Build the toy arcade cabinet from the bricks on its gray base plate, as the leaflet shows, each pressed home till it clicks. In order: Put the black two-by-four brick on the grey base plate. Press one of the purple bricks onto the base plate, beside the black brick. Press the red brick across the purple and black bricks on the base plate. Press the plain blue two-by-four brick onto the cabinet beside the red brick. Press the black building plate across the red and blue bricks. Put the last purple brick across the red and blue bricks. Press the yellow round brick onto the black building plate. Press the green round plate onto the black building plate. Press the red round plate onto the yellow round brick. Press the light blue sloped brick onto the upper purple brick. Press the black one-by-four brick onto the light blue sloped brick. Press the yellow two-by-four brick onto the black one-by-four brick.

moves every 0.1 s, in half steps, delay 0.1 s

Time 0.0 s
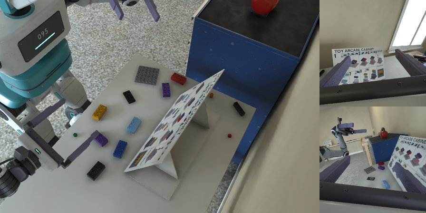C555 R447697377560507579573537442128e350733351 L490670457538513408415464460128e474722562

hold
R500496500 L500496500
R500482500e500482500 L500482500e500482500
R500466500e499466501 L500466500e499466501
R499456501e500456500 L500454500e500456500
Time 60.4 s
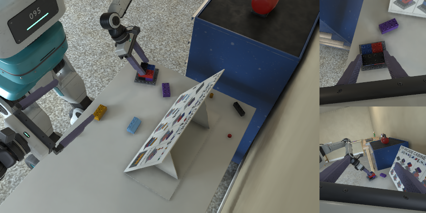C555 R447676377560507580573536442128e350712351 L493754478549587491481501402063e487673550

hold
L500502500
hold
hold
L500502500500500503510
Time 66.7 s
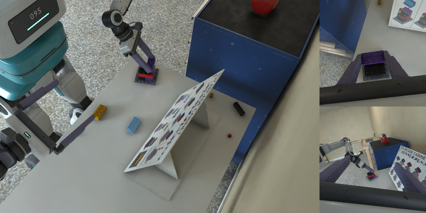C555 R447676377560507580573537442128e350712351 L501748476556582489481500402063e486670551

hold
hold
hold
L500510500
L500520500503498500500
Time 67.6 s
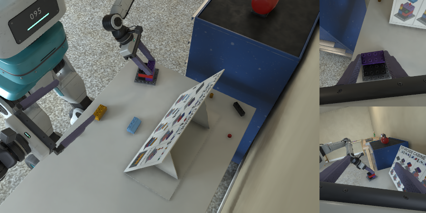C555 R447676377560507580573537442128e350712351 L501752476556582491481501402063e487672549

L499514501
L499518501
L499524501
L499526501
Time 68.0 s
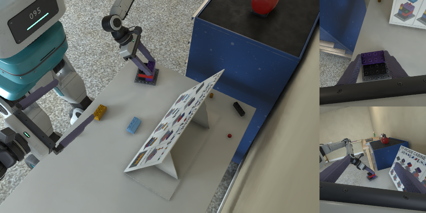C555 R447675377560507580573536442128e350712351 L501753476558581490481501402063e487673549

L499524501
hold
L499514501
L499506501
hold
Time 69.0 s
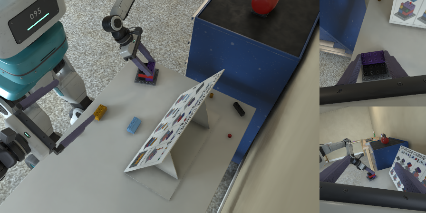C555 R447676377560507580573537442128e350712351 L501753476557582490481501402063e487673549

hold
L500502500
L500496500
L500472500e500482503
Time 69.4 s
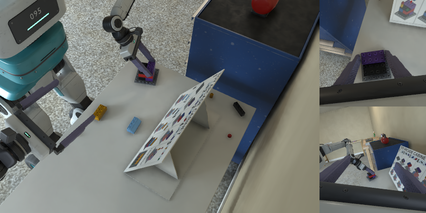C555 R447676377560507580573537442128e350712351 L501754476556582490481501402072e487673549

L506446497500502500500e494470511
L527434488500510500500e489464527
L553436478500520500500
L570444470500526500500
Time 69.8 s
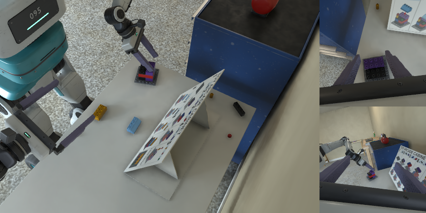C555 R447675377560507580573537442128e350711351 L505742474555582487476501403072e486668552

L578454466500530500500
L583462463500532500500
L585472462499534499468
L586486463499534499500e502492493
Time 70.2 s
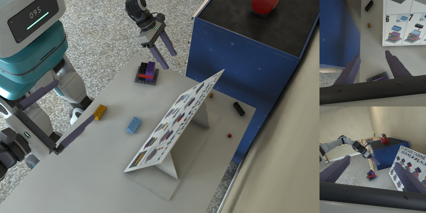C555 R447676377560507580573537442128e350711351 L522733467551583475455501411072e483663557

L586500463499534499500e508494482
L586514463499534499500e512502475
L585526465500534500500
L580540466500534500500
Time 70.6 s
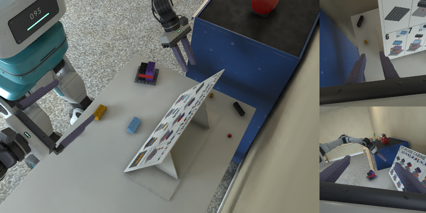C555 R447675377560507579573537442128e350712351 L542733459543582462433500425040e485663554

L575550466499532499500
L570560470499528499500
L565566473500526500500
L552572476500522500500
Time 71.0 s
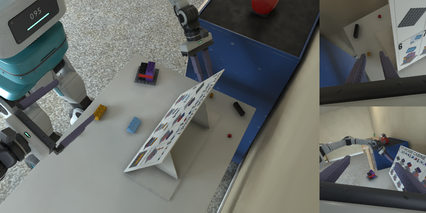C555 R447675377560507579573537442128e350712351 L559744452533582453418500443040e490669542

L536572483501516499500
L517554492501510499500
L503532497
hold
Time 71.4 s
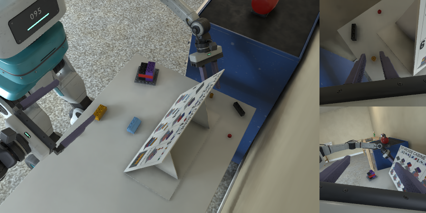C555 R447676377560507579573537442128e350712351 L566756449527582450412500452040e491680529

L497506500
hold
hold
hold
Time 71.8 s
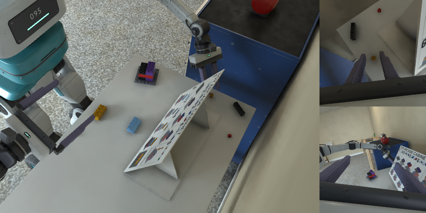C555 R447676377560507580573537442128e350712351 L565757449528582450412500452040e491681529

hold
L500520500
L499538501
L500536500
L500520500
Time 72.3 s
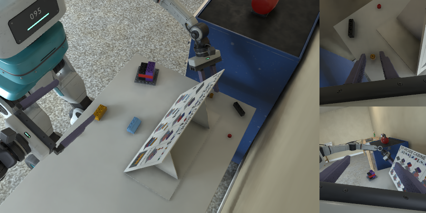C555 R447676377560507580573537442128e350712351 L565763449527582450412500452040e491684528

L500510500
hold
L500502500
L500500500500500500460
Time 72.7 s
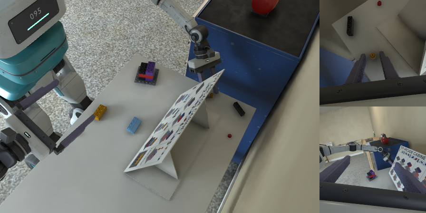C555 R447676377560507580573537442128e350712351 L565765449528582450412500452040e491686527

L500500500
hold
hold
hold
hold
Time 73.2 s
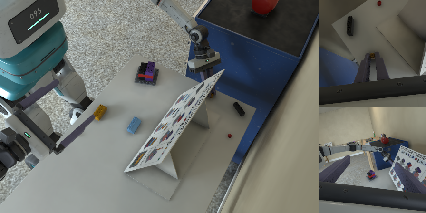C555 R447676377560507580573537442128e350712351 L565765449528582450412500452015e491686527

L500498500
L500492500
L500484500
L500468500
L500460500
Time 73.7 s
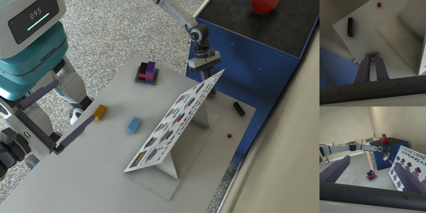C555 R447676377560507580573537442128e350712351 L565763449528582450412500452014e491685527

L500472500
hold
hold
hold
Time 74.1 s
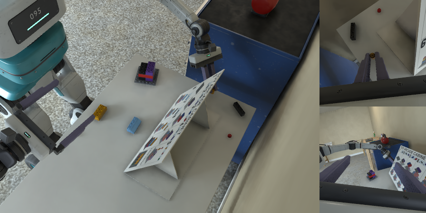C555 R447676377560507580573537442128e350712351 L565757449528582450412500452014e491681529

L484478509
L465458519500502500500
L440452529500504500500
L419462537499506501500e481458586
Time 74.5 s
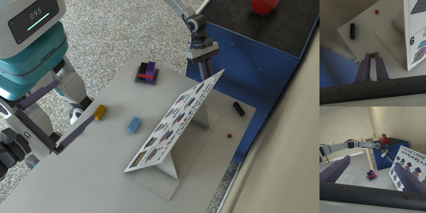C555 R447676377560507580573537442128e350712351 L560751451528582450412501452014e491678535

L408468542499506501500e473466588
L405474545500508503500e466480584
L405480545501508501500e460486578
L404484543501508501500
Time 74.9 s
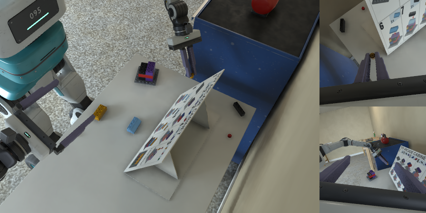C555 R447675377560507580573537442128e350711351 L540744461526582448410500456014e485670555

L402488545500508503500
L404490546500508503500
L405492545500506500500
L405494545500506500500
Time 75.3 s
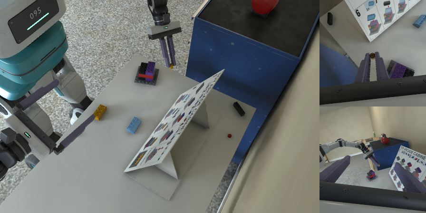C555 R447676377560507580573537442128e350712351 L519742471523582447408500461014e474670571

L404500546501508501500
L405504545501508501500
L417514540500506503500
L431522532500506503500
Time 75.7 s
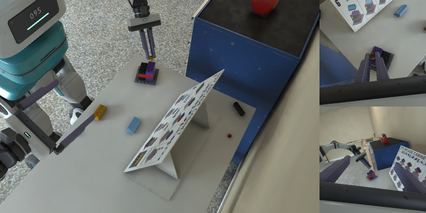C555 R447676377560507580573537442128e350712351 L498741480521582446406501465014e459672584

L461524517
L487522507
L499518501
L503514500
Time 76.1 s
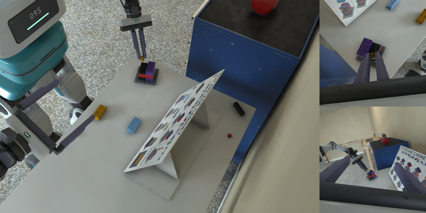C555 R447676377560507580573537442128e350712351 L490746484519582445406500467014e452672589

L503510500
L500506500
L500504500
L500504500
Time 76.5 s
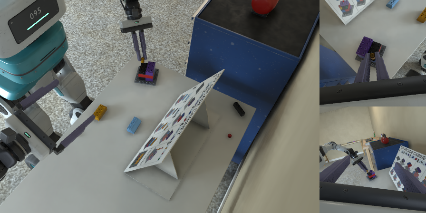C555 R447676377560507580573537442128e350712351 L491748484519582446406500467014e453672588

hold
hold
hold
L501504501501500499500
L501508501
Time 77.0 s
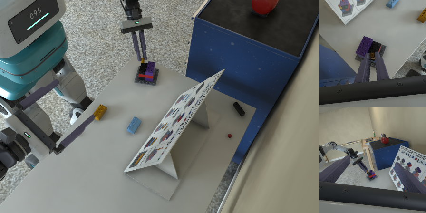C555 R447676377560507580573537442128e350712351 L491749484519582446406500467014e453672588

L501508501
L501508501
L500508500
L500510500
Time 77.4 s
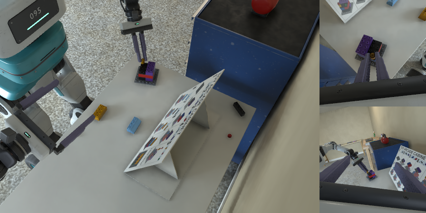C555 R447676377560507580573537442128e350712351 L491751484519582446406500467014e454673588

L500512500
L500514500
hold
hold
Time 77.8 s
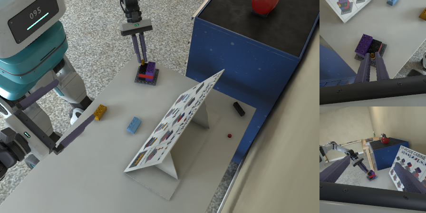C555 R447676377560507580573537442128e350711351 L491752484519582445406501467014e454673588

L499508501
L499504501
hold
hold
L499504501501500501510
L499504501501500501509
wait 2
L500502500
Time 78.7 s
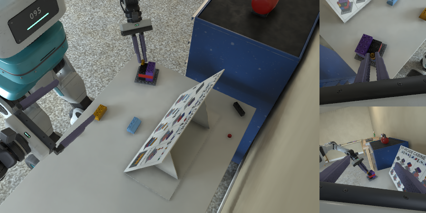C555 R447676377560507580573537442128e350712351 L491752484519582446406500467020e454673588

hold
L500494500
L500472500
L497452494
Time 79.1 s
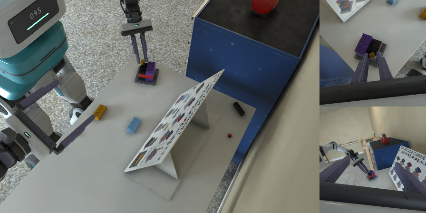C555 R447676377560507580573537442128e350712351 L491752484519582446406500467023e454673588

L480456467500502500500
L463472436
L461490414500502500500
Re500502500 L464502405500502500500e598492417
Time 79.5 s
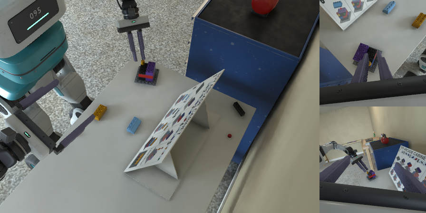C555 R447675377560507580573537442128e350712351 L487743477518582446405500468023e458672585

L459506404500502500500
L455506408500502500516
L444506413499502501500
L438504416497502500500e559510385
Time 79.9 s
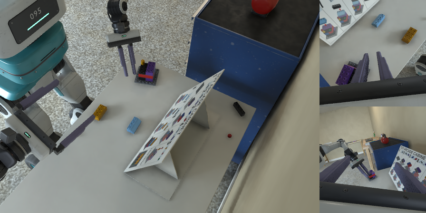C555 R447676377560507579573537442128e350712351 L478744456518582446405500470023e479671564

L429502424e549510383
L423502429500502500500
L417500435500504500500
L417500438
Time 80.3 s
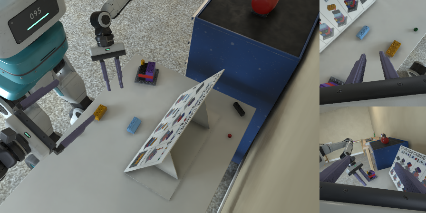C555 R447676377560507579573537442128e350712351 L462745438517582446404501471039e490674537

L425506431499502501500e500524374
L433512423499504501500e487518375
L438516419
L438520419
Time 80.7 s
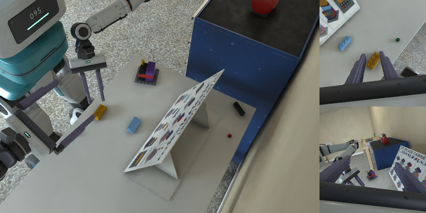C555 R447676377560507580573537442128e350712351 L446746423516582445404500473039e491680509

L439524420500504500500
L442528423e458522411
L450538435
L461546452499502501500
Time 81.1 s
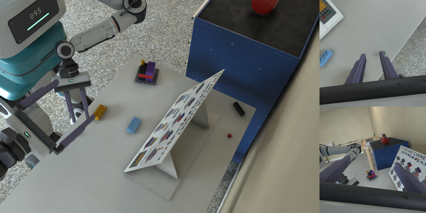C555 R447676377560507580573537442128e350712351 L433751405515582445403501475039e483686486

L480538472
L496524493
L501510501
hold
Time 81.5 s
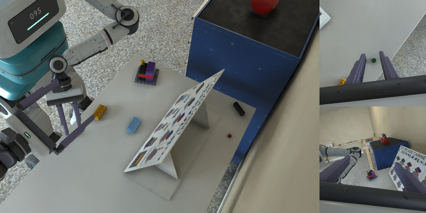C555 R447676377560507580573537442128e350712351 L427759398514582445403500475039e477692479

hold
L500500500
L500502500
L500514500
L500524500
